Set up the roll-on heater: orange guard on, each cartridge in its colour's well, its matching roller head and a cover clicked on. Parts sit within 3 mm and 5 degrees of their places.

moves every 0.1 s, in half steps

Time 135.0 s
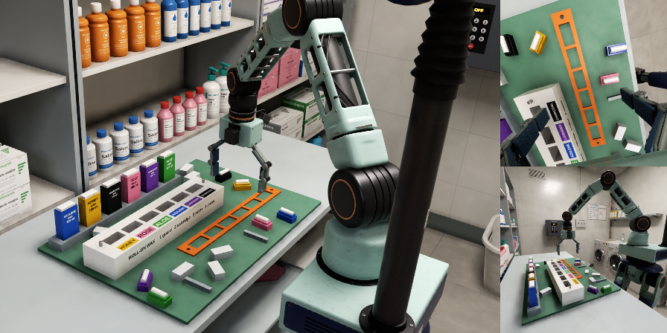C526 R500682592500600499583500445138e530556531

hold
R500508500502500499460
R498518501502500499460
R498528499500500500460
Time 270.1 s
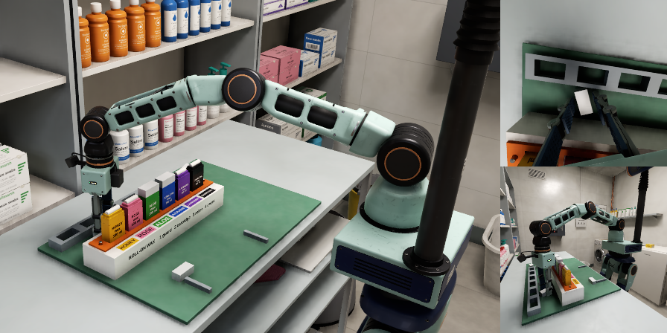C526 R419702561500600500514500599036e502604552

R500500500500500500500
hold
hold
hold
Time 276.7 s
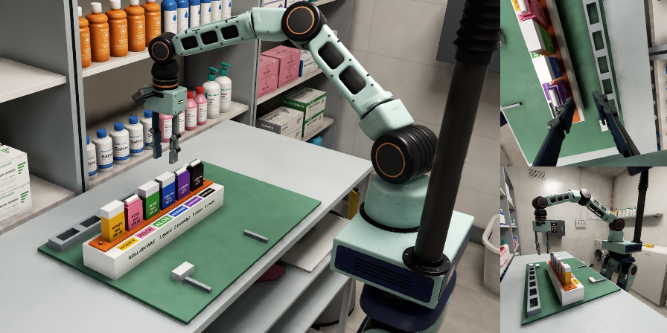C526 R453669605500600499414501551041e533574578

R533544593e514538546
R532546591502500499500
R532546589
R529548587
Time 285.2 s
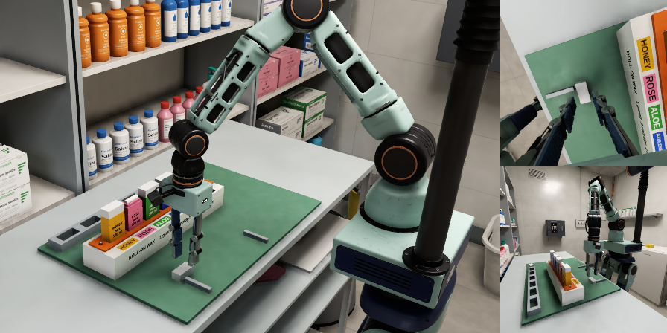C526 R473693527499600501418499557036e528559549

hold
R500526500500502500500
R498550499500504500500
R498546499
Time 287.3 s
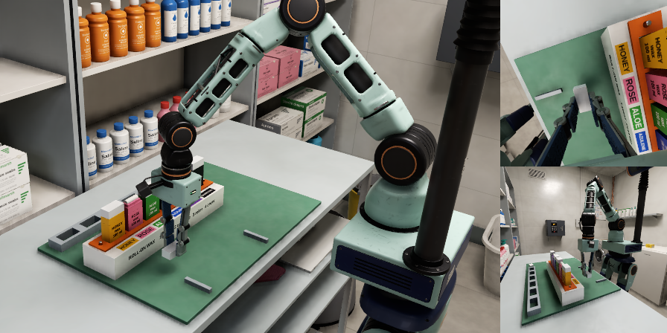C526 R465689533500600501418499557024e527561553

R442432546e507506527
R442434546500498500500
R440436547500498500500
R438438547500496500500
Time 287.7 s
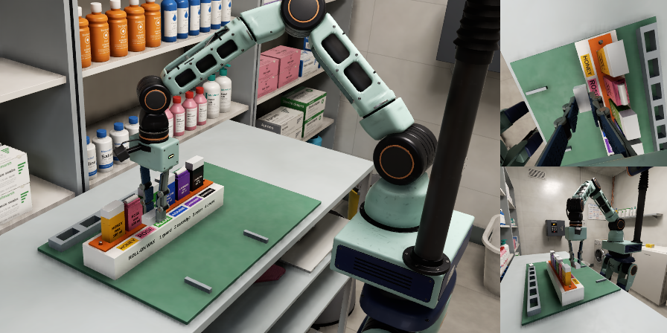C526 R452674543500600500417500555024e528563557

R439442549
R449458542500498500500
R459476532502498499500
R475490517
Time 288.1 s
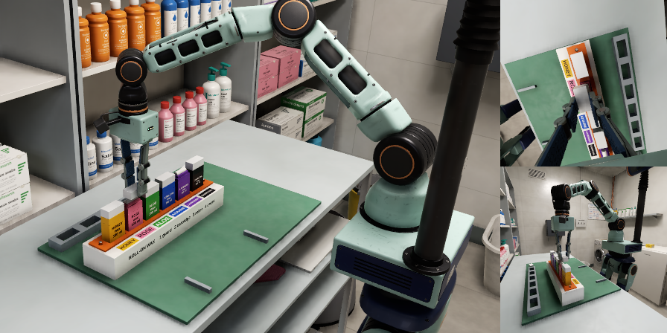C526 R440664552501600500416501553024e523568559

hold
hold
hold
R500510500
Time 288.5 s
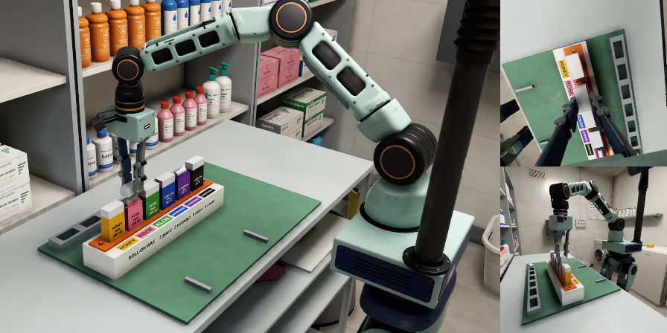C526 R439664552501600501415500553024e523569558

R500518500
R500522500
R500520500
R498518501
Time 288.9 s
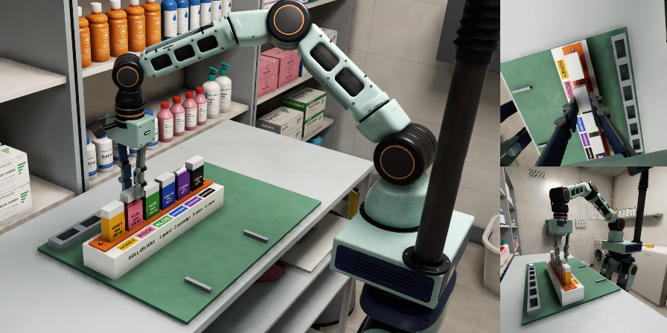C526 R439668552501600501415500553024e522570559

R498518501
R500520500
R502522499
R502528499
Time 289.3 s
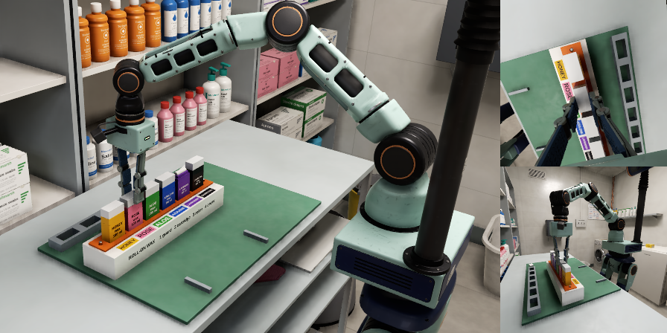C526 R439671552500600501415499553024e521571559

R500538500
R500538500
R502538499
hold
hold
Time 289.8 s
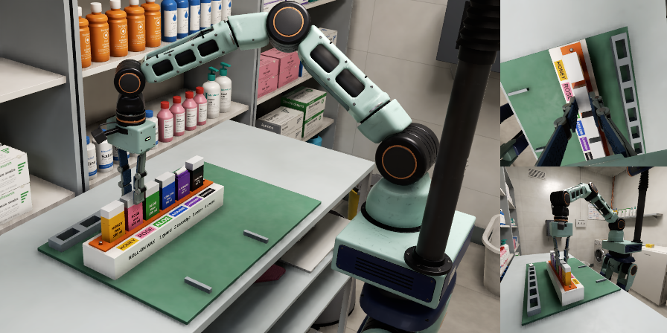C526 R439671552499600501415499553024e521571559

R500524500
R500512500499498498517
R502510499
hold
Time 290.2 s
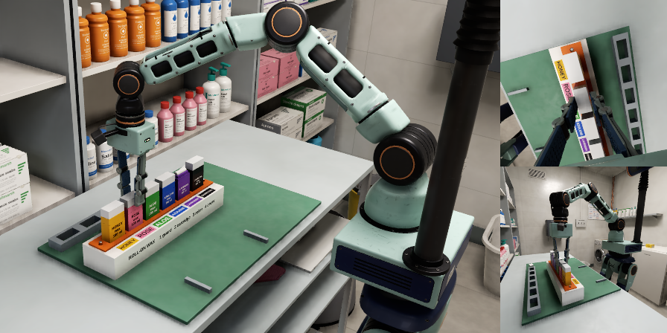C526 R439673552500600500415500553034e521571560

hold
hold
hold
R500472500
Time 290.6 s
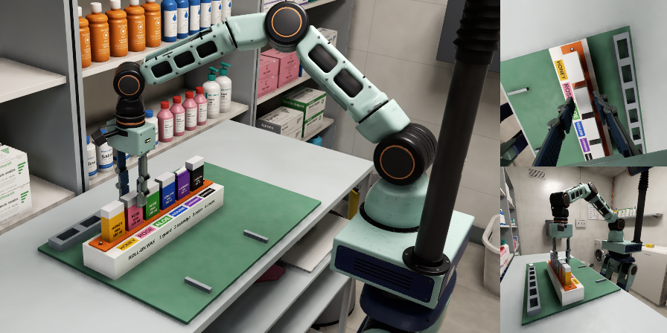C526 R439672552500600500415500553041e521571559

R499446502
R502442514
R504456532499498498500
R506480562499496498500
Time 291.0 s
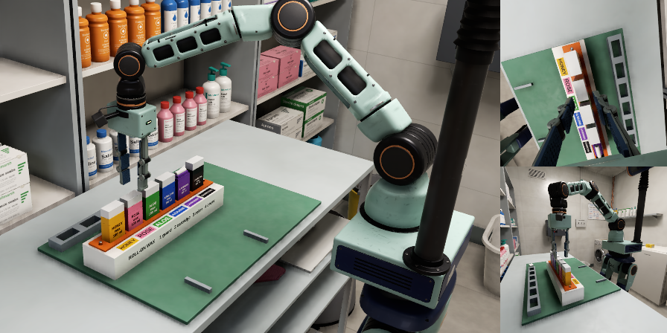C526 R440663554500600501415500553041e524568559

R506502585500494500500
R509518597500494500500
R510526599500494500500e508530547
R509530597500494500500
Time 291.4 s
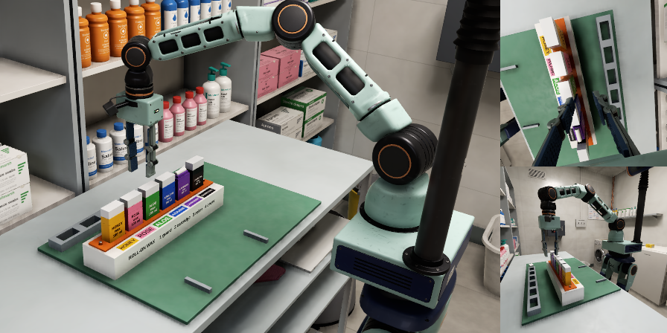C526 R441664576501600500412501548041e526572568

R509532595500494500500
R509534597500494500500
R510538594501492502500
R510540594501492502500
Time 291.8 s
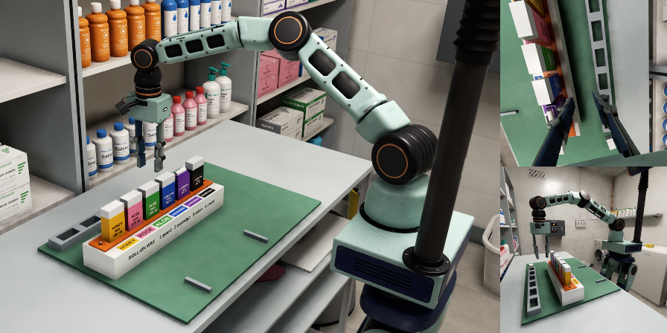C526 R443671597501600500410501543041e526581577

R510540593502494499500
R508544591502494499500
R508548591501494502500
R509552589501494502500
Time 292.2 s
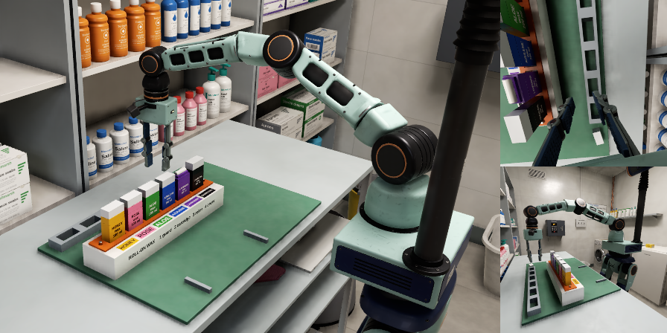C526 R445681617500600499408501539041e524594584

R509554582502494499500
R506552562502494499500
R502546541
R501526520
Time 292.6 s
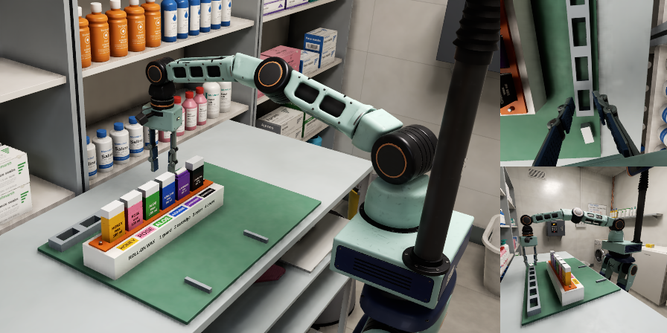C526 R447692631501600499406501535041e521610586

R499508504
hold
hold
hold
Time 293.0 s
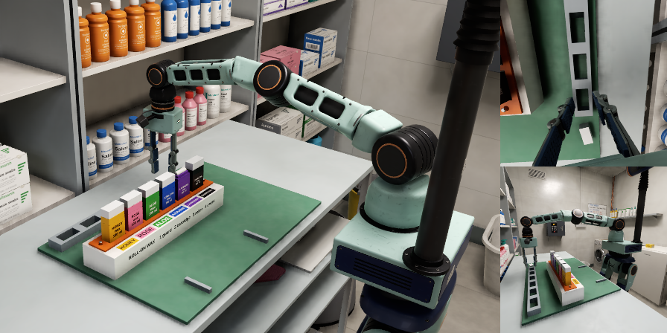C526 R447693632500600500406500535041e521611586

B500496500
B500489500
B500482500
B500476500
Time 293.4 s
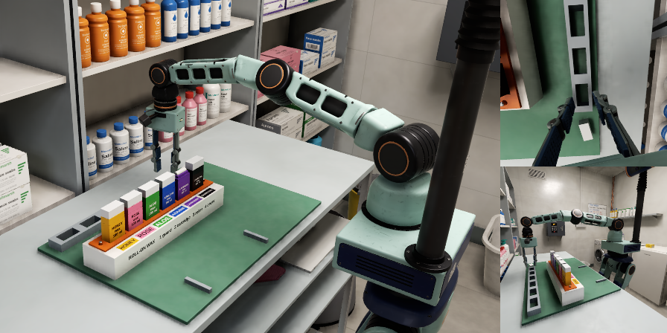C526 R449693635500600500406500535041e523611590

B499471500
B499468500
B499468500
B500470500
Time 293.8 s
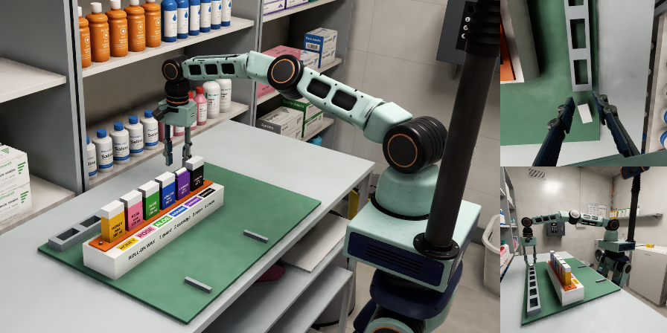C526 R455693645500600500406500535041e530611601

B500474500
B500480500
B500487500
B500494500
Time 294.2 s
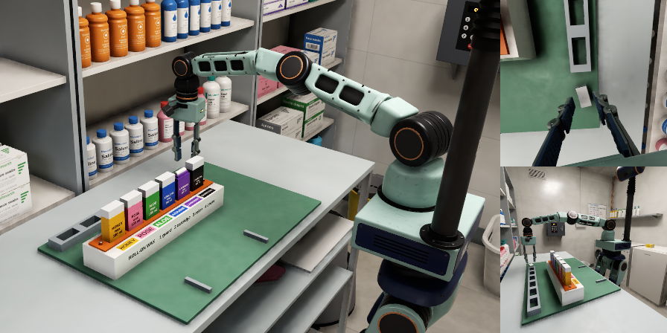C526 R461693654500600500406500535041e535611609

hold
hold
hold
hold
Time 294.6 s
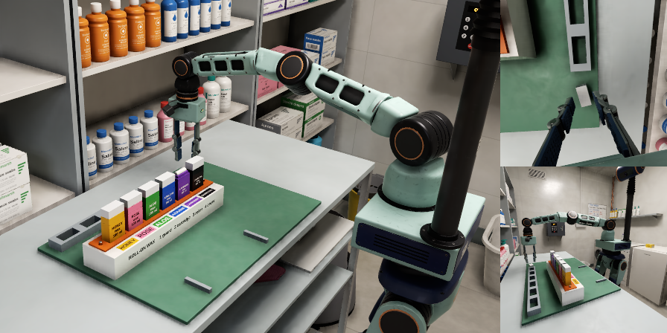C526 R461693654500600500406500535041e535611609

hold
R502526501
R502550501
R501550502498500501500
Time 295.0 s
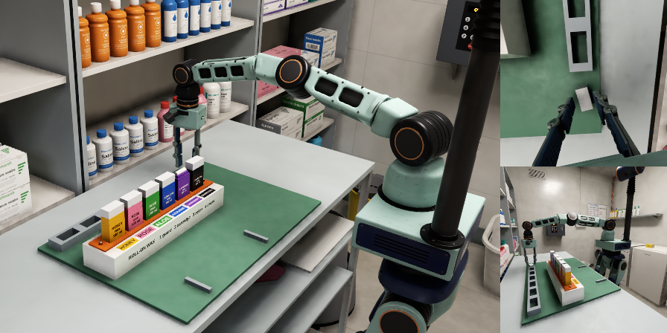C526 R462700655500600500406501535041e535613609

R501530502
R500514500
R500504500
hold
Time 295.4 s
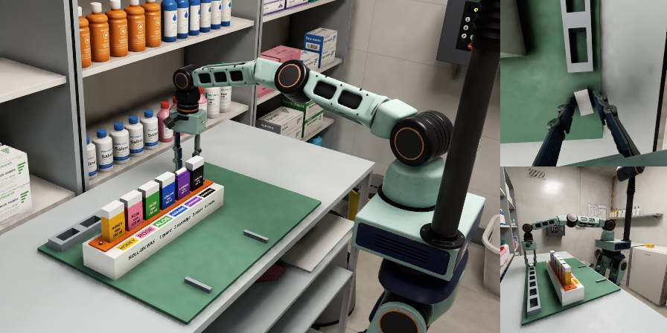C526 R462703655500600499406500535041e535616609

R500498500500500500460
hold
hold
hold
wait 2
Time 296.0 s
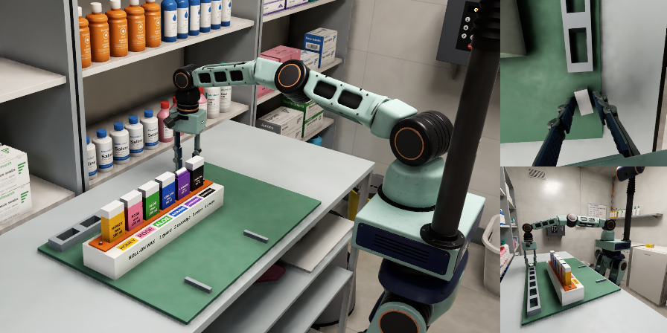C526 R462703655500600499406500535038e535616609

hold
hold
hold
hold
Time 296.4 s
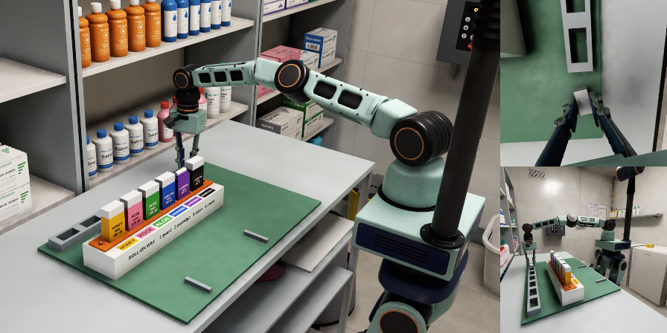C526 R462703655500600499406500535024e535616609

hold
hold
R501472487
R501442473500504500500
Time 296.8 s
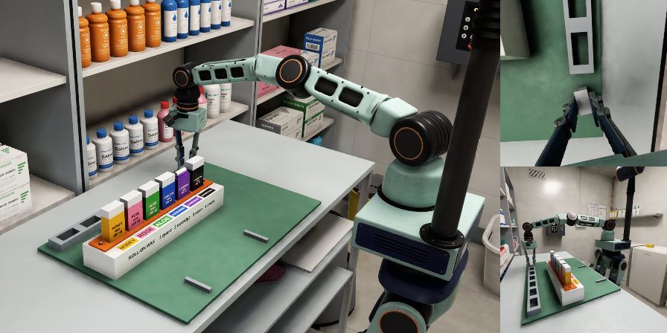C526 R462699653500600499407500536024e536613610

R502422452502506499500
R502424431500508500500
R501426419500508500500
R503430418498506499500
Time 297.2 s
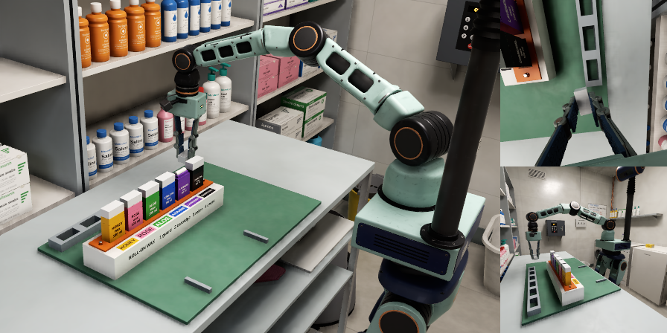C526 R462682638500600501409499541024e541591607

R503434417498506499500
R502438413498508499500
R501440409499508498500
R500444407499508498500e514448465
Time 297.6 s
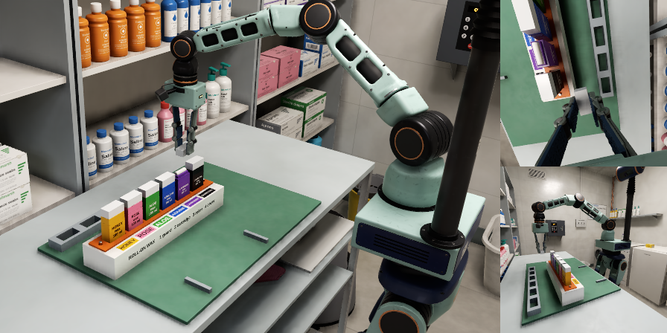C526 R463668618500600501411500546024e545576599

R500450407498508501500
R502456406498508501500
R501468402499506498500
R501484409499506498500
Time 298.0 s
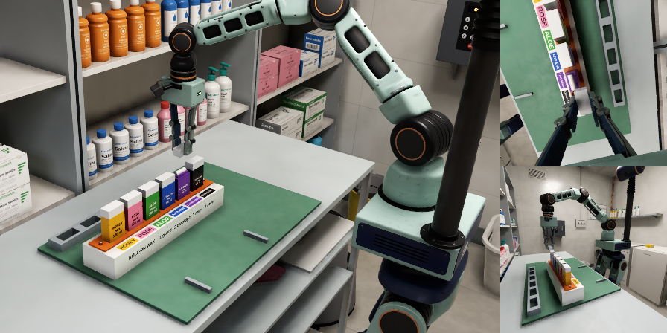C526 R463660598500600501414500551024e547565591

R502512435498506499500
R502530462
R500524485498502501500
R499508496
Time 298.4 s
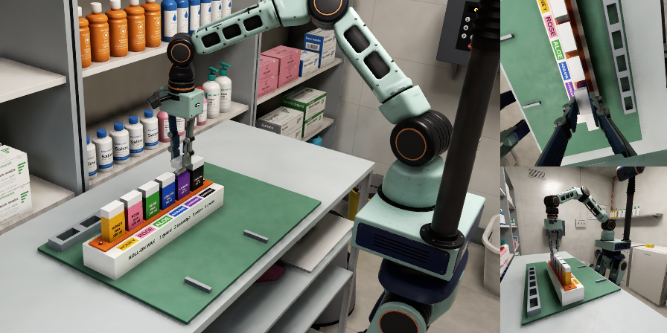C526 R464664590500600500416500554024e546564588

hold
hold
R499508502
R499518502
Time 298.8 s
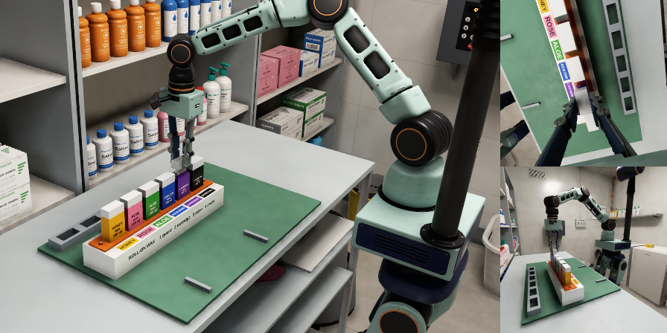C526 R463665590500600500416500554024e546565588

R498522501
R500522500
R500518500
R500518500
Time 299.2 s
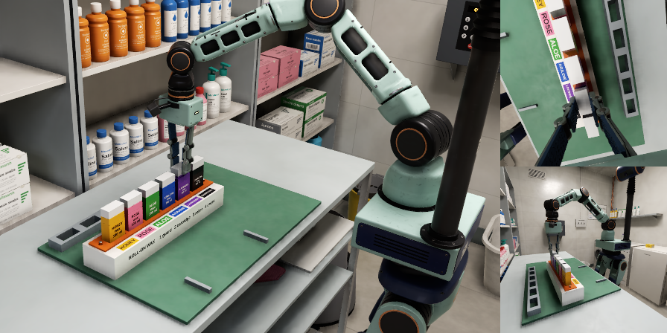C526 R463670591500600500416500554024e544566589

R500520500
R502522499
R500526500
R500536500
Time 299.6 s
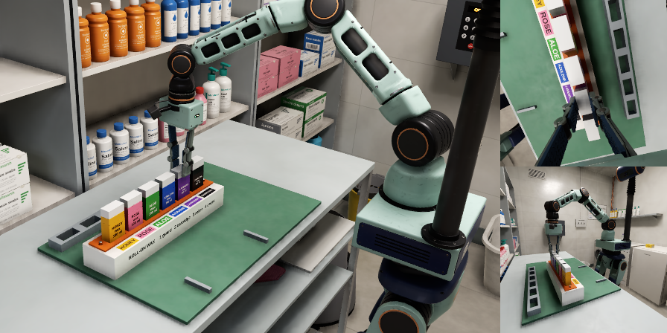C526 R463671590500600500416500554024e544567589

R501538502
hold
hold
R502524499
R502514499499500498517
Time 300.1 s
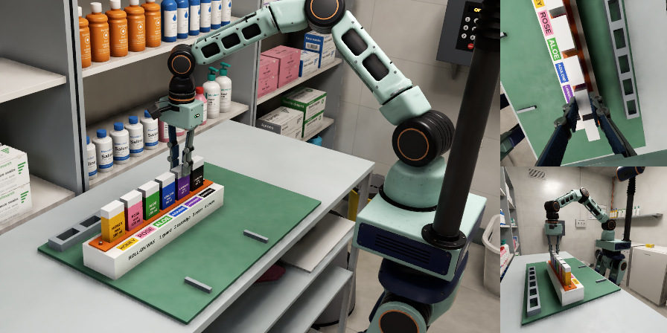C526 R463671590499600500416500554024e544567589

R501510502
hold
hold
hold
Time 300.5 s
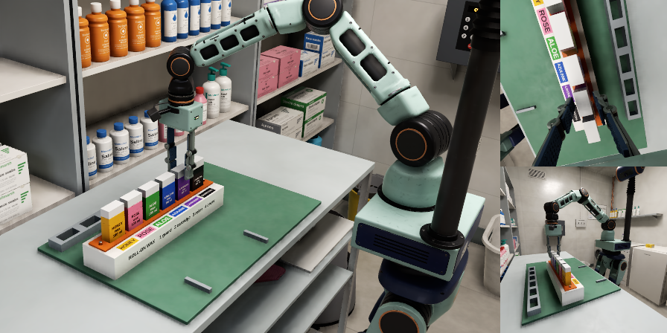C526 R463673591500600500416501554041e544567589

hold
hold
R502476499
R501450498
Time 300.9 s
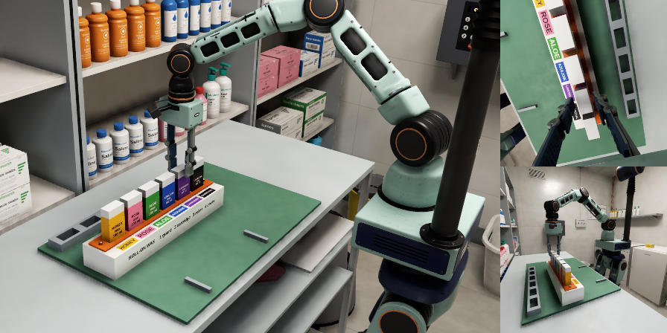C526 R463669591500600500416500554041e544566589

R511428493
R523422486500500500540
R541430475499500498540
R557444464499498498540
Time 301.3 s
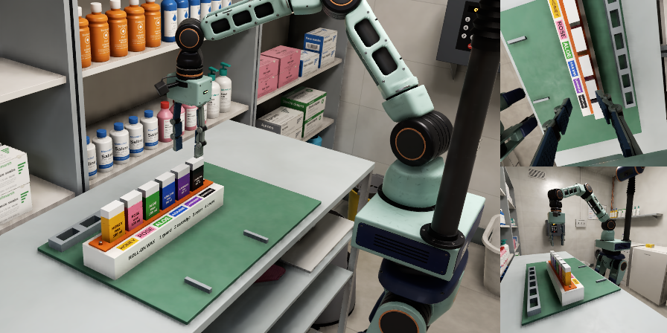C526 R470654586500600500415500553060e552558585

R571466454500498500537
R575482453500500500500
R563492458
R546498469
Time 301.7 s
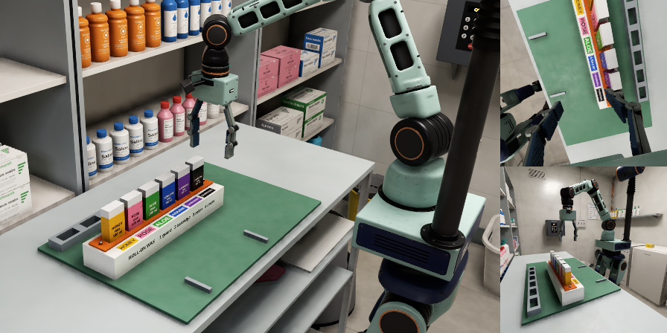C526 R485650577499600500415499553090e565547577

R525502485
Re503500505
hold
hold
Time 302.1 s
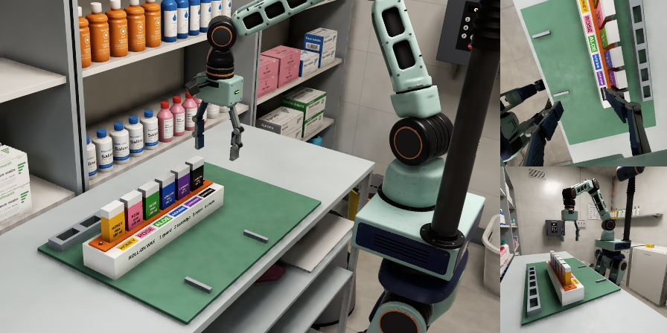C526 R487650576500600500415500553090e567545576

hold
hold
hold
R500500500
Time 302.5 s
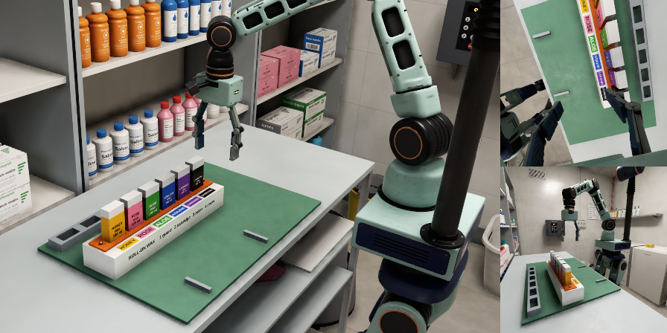C526 R487650576500600500415500553090e567545576

hold
hold
hold
